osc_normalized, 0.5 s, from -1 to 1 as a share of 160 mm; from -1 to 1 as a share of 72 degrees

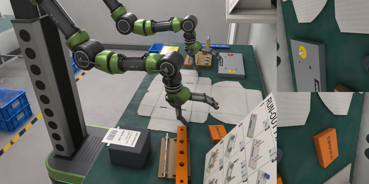R 745 -296 863, 70 12 -71, 70 12 71, 119, tips 0 -68 146, 12 68 147, -12 68 147. L 743 160 863, 69 -12 -71, -70 13 -71, 118, tips 0 67 146, 12 -68 146, -12 -68 146. Base. Camera 780 -1059 1417, -29 81 -51, 95 30 -7

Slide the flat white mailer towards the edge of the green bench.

[-0.423, 0.006, 0.002, 0.000, 0.000, 0.000, -0.94, 0.000, 0.000, 0.000, 0.000, 0.000, 0.000, 0.000, 0.000, 0.000, -0.421, -0.002, -0.002, 0.000, 0.000, 0.000, -0.95, 0.000, 0.007, 0.000, 0.000, 0.000, 0.000, 0.000, 0.000, 0.000, 0.000, 0.000, 0.000]
